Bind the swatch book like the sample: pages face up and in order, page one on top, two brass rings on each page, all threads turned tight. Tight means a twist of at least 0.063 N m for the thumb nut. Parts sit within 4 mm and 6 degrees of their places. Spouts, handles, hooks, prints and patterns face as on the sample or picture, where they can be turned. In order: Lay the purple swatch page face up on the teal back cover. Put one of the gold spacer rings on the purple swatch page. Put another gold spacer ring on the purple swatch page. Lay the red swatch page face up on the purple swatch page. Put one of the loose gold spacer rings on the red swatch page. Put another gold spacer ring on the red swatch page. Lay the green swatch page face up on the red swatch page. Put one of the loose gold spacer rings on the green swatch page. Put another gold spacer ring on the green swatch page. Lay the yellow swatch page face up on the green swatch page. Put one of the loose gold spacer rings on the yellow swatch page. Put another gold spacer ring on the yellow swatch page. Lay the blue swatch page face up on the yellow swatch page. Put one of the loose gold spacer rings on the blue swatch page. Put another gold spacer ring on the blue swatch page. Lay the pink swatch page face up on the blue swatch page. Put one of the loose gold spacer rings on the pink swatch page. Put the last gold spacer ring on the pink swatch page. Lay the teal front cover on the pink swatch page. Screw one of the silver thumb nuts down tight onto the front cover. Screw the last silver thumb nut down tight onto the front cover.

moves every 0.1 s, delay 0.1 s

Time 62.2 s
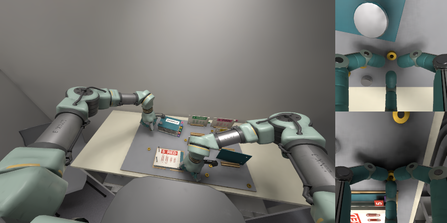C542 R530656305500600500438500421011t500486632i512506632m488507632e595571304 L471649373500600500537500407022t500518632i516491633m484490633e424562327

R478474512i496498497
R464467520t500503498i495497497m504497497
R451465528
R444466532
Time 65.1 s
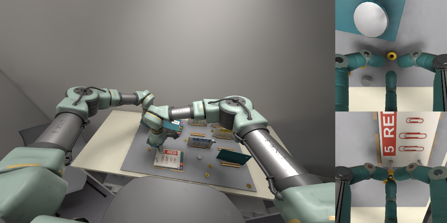C542 R488640329500600500438500421011t500486632i511506632m488507632e554563314 L471649372500600500537500407022t500518632i516491633m484490633e425562326

hold
hold
hold
R501500498i496497497m505498497
R501502498
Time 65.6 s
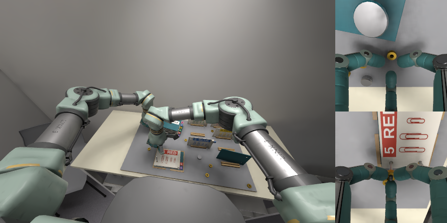C542 R488641329500600500438500421011t500486632i511506632m488507632e554564314 L471649372500600500537500407022t500518632i516491633m484490633e425562326

R501505498
R501511499
R501516499 L501500498
R501520499 L501506498
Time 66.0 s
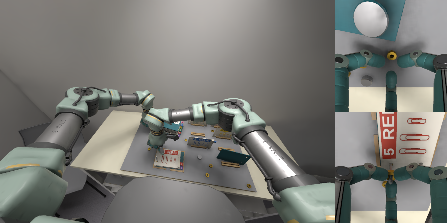C542 R488644329500600500438500421011t500486632i512506632m488507632e554565314 L471649372500600500537500407022t500518632i516491633m484490633e425562326

R500521499 L500513498
R500518499 L500517498
R501513499i497498498m504498498 L500517499t500495500i496502500m504502500
Rt500501499i499499499m501499499 L500512499m504503500
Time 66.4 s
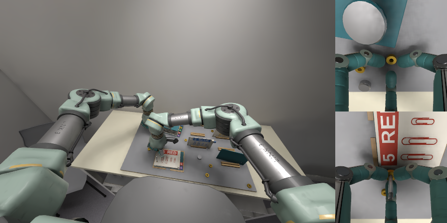C542 R488650329500600500438500421011t500486632i512506632m488507632e553569313 L471653372500600500537500407022t500518632i516491633m484490633e425564326

R501501498t500499500i501500500m499500500 Lt500495500i496502500m504503500
R501495498t500497500i502501500m498501500 Lt500496500i495502500m505503500
R501488499t500496500i503502500m497502500 L501500498t500502500i496502500m505502500
R501472500i504503500 Lt500500499i498501499m502501499
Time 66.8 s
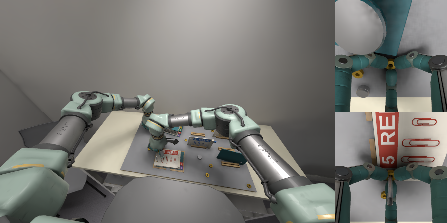C542 R488651329500600500438500421014t500484632i513507632m487507632e553570313 L471655372500600500537500407012t500513633i512493633m488493633e426566327

R504458502500499500500 Lt500498498i496502496m504502496
R517453511500497500500m499501501 Li496502496m505502496
R532457522500493500500t500497501i502502501m497502501 L501499498
R546468533501490500500 L501492498
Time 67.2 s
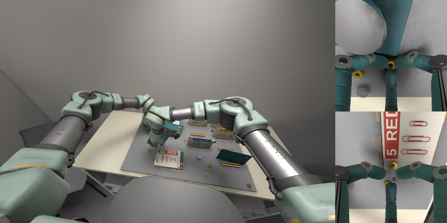C542 R490640331500600500440500420020t500482632i516509632m485509632e555563314 L471656372500600500537500407012t500514632i512493632m488493633e426566326

R554479540501488500500 L501483498
R558486543501487500500 L501467495m504502497
R559489544501487500500i501500500 L503454489
R560490544502487500500 L507455472
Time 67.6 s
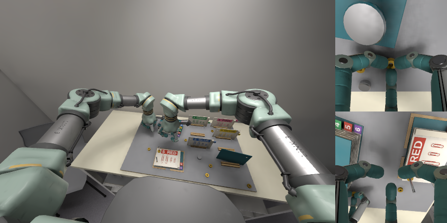C542 R506633343500600501450501413025t500479633i517510633m482510633e566556313 L471650372500600500537500407012t500514632i512493632m488493632e425563326

R560490544502487499500 L512464455
R560490544502487499500 L515477441
R560490544502486499500 L517484434
R560490544502486499500 L517489432
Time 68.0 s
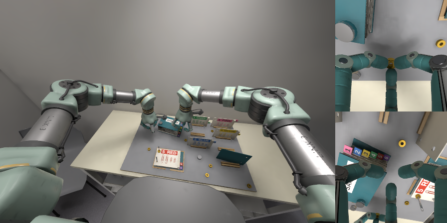C542 R522631356500600502461502408025t500479633i518510633m482510633e575553312 L474640361500600500537500407012t500514632i512493632m488493632e419554325

R560491544502486499500 L518490431t500497498i495502497m505502497
R559491543502487499500 L518491431
R556491541502488499500 L518491431
R547492533501490500500 L517491432
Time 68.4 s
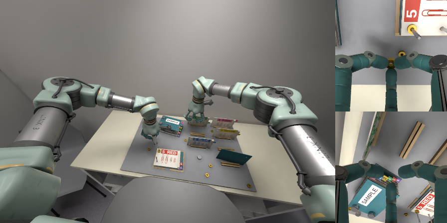C542 R542628372501600504477504403025t500479633i518510633m482510633e578553311 L480637338500600500537500407012t500514632i512493632m488493632e416551324

R535494524501492500500 L516492436
R520496513 L513493447
R510497506501497499500 L510495460
L506496476
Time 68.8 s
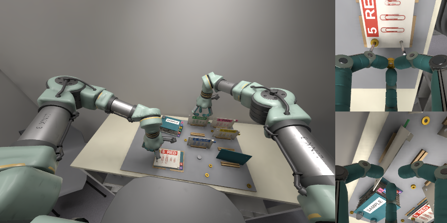C542 R553626381500600504485504401025t500479633i518510633m482510633e576554312 L484635319500600500537500407012t500514632i512493632m488493632e419551325

hold
hold
hold
hold
hold
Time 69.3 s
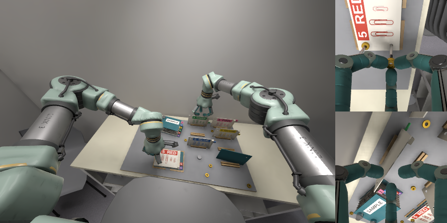C542 R554626381501600505486505401025t500479633i518510633m482510633e575554312 L486634315500600500537500407012t500514632i512493632m488493632e421551325

hold
R500498497 Lt500496497
R499498496
hold
hold
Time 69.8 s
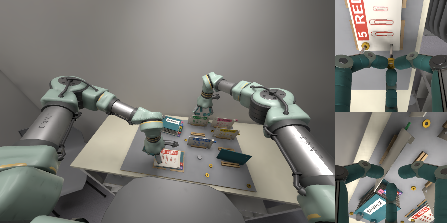C542 R553626381501600505486505401025t500479633i518510633m482510633e576554312 L486634315500600500537500407011t500513632i512493632m488493632e421551326

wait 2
L500500499
L500503498
L500505498
L500506498
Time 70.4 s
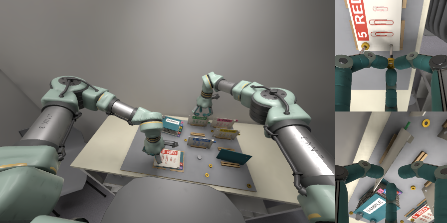C542 R553626381501600505486505401025t500479633i518510633m482510633e576554312 L486635315500600500537500407011t500513632i512493632m488493632e421552326

L500506498
L500507498
L500507498
L500507498
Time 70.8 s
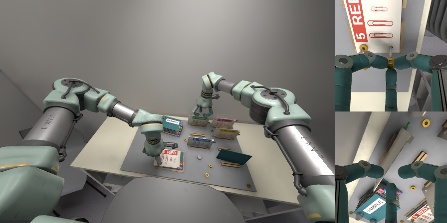C542 R553626381501600505486505401025t500479633i518510633m482510633e576554312 L486637315500600500537500407011t500513632i512493632m488493632e421553326

L500507499
L500507499
L500507499
L500506499
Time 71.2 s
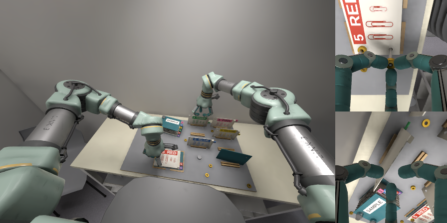C542 R553626381501600505486505401025t500479633i518510633m482510633e576554312 L485640315500600500537500407011t500513632i512493632m488493632e421555326

hold
hold
Li495502498m504502498
hold
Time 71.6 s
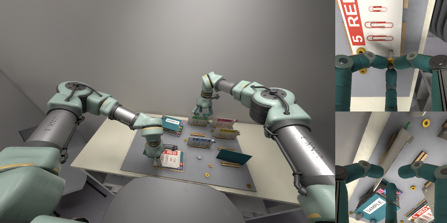C542 R553626381501600505486505401025t500479633i518510633m482510633e576554312 L485641315500600500537500407011t500513632i512493632m488493632e421556326

hold
R501505497 L500502499t500494496i493503496m507504496
R501512497500500501500 L500505499t500489492i486508489m515508489
R501519497 L500512499t500483487i478513480m522513480
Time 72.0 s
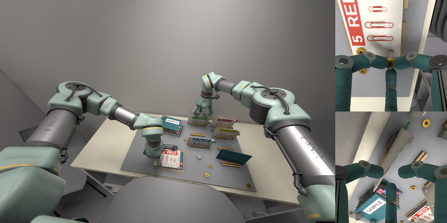C542 R553627381501600505486505401025t500479633i518510633m482510633e576554312 L485642315500600500537500407011t500513631i512493633m488493633e421556326

R501523498t500505500i496498500m504498500 L500516499t500482485i477514477m524514477
R500523499t500506500i495497500m505497500 L500520499
R500519500 L500521499
R500512499t500505500i495497500m505497500 L500518498
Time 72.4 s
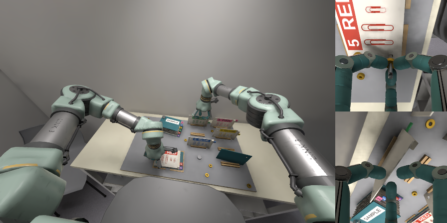C542 R553634381500600505486505401017t500484633i515508633m485509633e575559312 L485647315500600500537500407011t500512631i512492633m488493633e422560326

R500506499t500504500i495497500m505497500 L500513498t500486489i481511483m519511483
Rt500504500i495497500m505497500 L500507499t500495496i493504495m507504495
Rt500505500i495497500m505497500 L500501499t500501500i501500500m499500500
Rt500505500i495497500m505497500 L500496499t500502500i502499500m498499500
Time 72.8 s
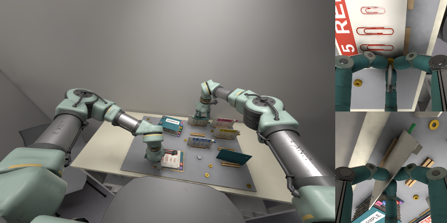C542 R554637381500600505486505401006t500488633i509505633m491506633e574561312 L486651315500600500537500407011t500513631i512493633m488493633e423563326

Rt500500499i499500499m505497499 L500489499t500504500i503498500m497498500
Rt500504496i494496495m505496495 L501476500499499496500t500504500i504497500m495497500
R500498497t500511491i485491486m514491486 L501465501499499490500t500504501i503498500m497498500
R500492497t500518485i478487477m520488477 L502462503498498483500i502499500
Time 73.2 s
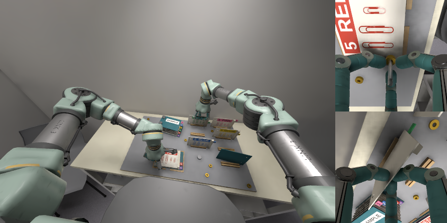C542 R553637381500600505486505401001t500490632i507504633m494504633e574561312 L486647315502600499538499407019t500517631i515491633m485491633e422562326

R500484496t500519485i478487476m522487475 L503466504497498479500t500503501i503499500m498499500
R499472496497500500500 L503473505496497476500
R497461493493500501500m522486476 L503479505495497474500t500502500
R491453485487500502500 L504482506495497474500
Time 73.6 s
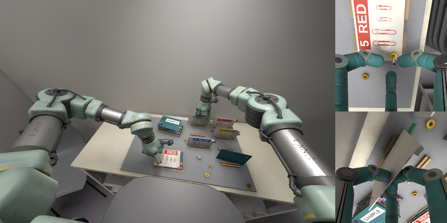C542 R554632381500600504486504401000t500491632i505505632m494505632e575559312 L487637316524597497538487408024t500520632i518489633m483490633e408560321

R484450473481500503500 L504485505495497474500
R476454460478499503500 L504485506495497474500
R471462450478500504500 L504486505495497474500
R467471443478500504500 L504486506495497473500
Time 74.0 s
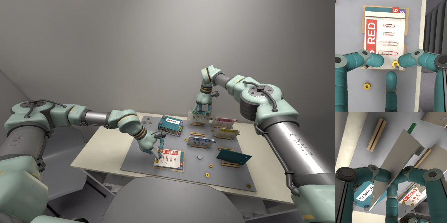C542 R550619375498599488486488402000t500491632i505505632m494505632e568552313 L489633318547588493536474411025t500520632i518489633m482490633e394565312

R467479439479500503500 L505486505495498474500
R466483438479500503500 L506487506495498474500
R466486437480500503500 L506487506494498474500
R465487437480500503500 L505487506494498474500
